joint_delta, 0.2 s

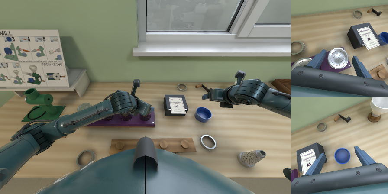R joints 46 74 -57 125 41 -71 -114, 467 -335 167, 59 -12 -80, -19 -98 0, 88. L joints 44 27 -65 118 26 -78 -136, 452 6 133, 55 -34 -76, -52 -85 0, 80. Torso joints 395. Base. Head 0 47. Camera 108 0 563, 68 0 -73, 0 -100 0

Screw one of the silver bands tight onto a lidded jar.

R510424489419470518463504 L485531518558489481512500 B500500500 E501500
